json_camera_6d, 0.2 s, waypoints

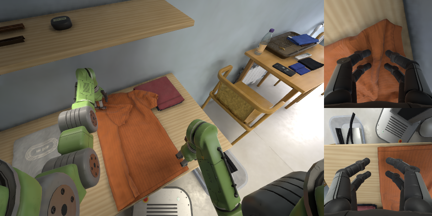R 122 225 622, 0 58 82, -89 37 -26, 36, tips 18 -26 147, 18 26 147, -18 26 147, -18 -26 146. L -387 -27 891, -4 52 86, -4 -86 51, 32, tips 18 24 147, 18 -24 146, -18 -24 146, -18 24 146. Base. Head 0 54. Camera 746, 0 -58 -81
{"right": {"position": [0.122, 0.225, 0.622], "rotation": [0.455, 0.727, -0.514, -0.890, 0.372, -0.263], "gripper": 0.036, "thumb": [0.018, -0.026, 0.147], "index": [0.018, 0.026, 0.147], "middle": [-0.018, 0.026, 0.147], "ring": [-0.018, -0.026, 0.146]}, "left": {"position": [-0.387, -0.027, 0.891], "rotation": [-0.999, 0.013, -0.050, -0.037, -0.857, 0.515], "gripper": 0.032, "thumb": [0.018, 0.024, 0.147], "index": [0.018, -0.024, 0.146], "middle": [-0.018, -0.024, 0.146], "ring": [-0.018, 0.024, 0.146]}, "base": [0.000, 0.000, 0.000], "head": [-0.001, 0.950]}

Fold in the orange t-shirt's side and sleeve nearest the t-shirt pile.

{"right": {"position": [0.122, 0.225, 0.622], "rotation": [0.456, 0.727, -0.514, -0.890, 0.372, -0.263], "gripper": 0.036, "thumb": [0.018, -0.026, 0.147], "index": [0.018, 0.026, 0.147], "middle": [-0.018, 0.025, 0.147], "ring": [-0.018, -0.026, 0.146]}, "left": {"position": [-0.387, -0.022, 0.899], "rotation": [-0.999, 0.012, -0.051, -0.037, -0.858, 0.513], "gripper": 0.032, "thumb": [0.018, 0.024, 0.147], "index": [0.018, -0.024, 0.146], "middle": [-0.018, -0.024, 0.146], "ring": [-0.018, 0.024, 0.146]}, "base": [0.000, 0.000, 0.000], "head": [-0.001, 0.949]}
